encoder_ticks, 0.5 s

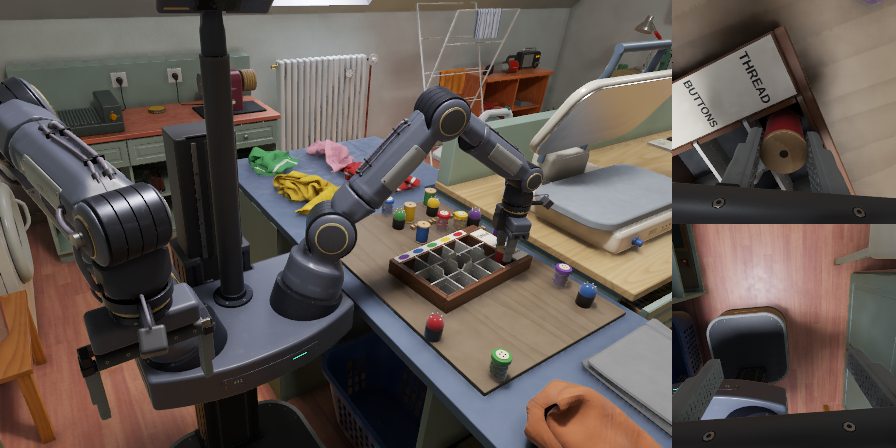R joints 6 1 17 97 -20 86 13, 371 -246 1136, 0 0 -100, 0 -100 0, 110. L joints 57 23 -22 82 5 57 -14, 186 672 924, 0 0 -100, 90 -44 0, 37. Torso joints 514. Base. Camera 813 -304 1598, -71 49 -50, 55 84 4
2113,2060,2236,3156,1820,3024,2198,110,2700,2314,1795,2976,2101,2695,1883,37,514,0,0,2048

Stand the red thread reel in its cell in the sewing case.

2113,2060,2236,3156,1820,3024,2198,110,2703,2322,1796,2978,2103,2686,1881,52,514,0,0,2048
